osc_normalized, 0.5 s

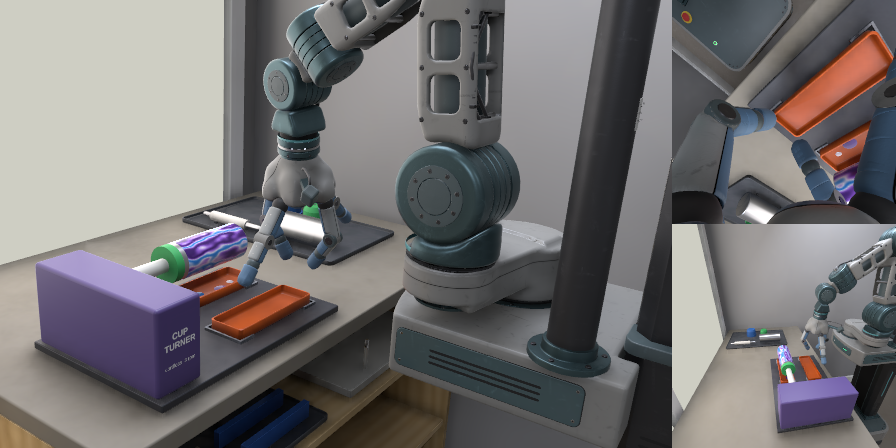R 359 99 109, 4 -13 -99, 100 0 4, 30, tips 0 -24 157, 124 0 138, 0 25 158, -124 0 138. Base. Camera -205 884 467, 51 -80 -30, -83 -55 6

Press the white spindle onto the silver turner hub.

[0.001, -0.003, 0.000, 0.000, 0.000, 0.000, -0.48, 0.000, -0.335, 0.030, -0.157, 0.000, 0.104, 0.000, 0.352, 0.019, 0.151, 0.000, 0.103, 0.000, 0.000, 0.000]
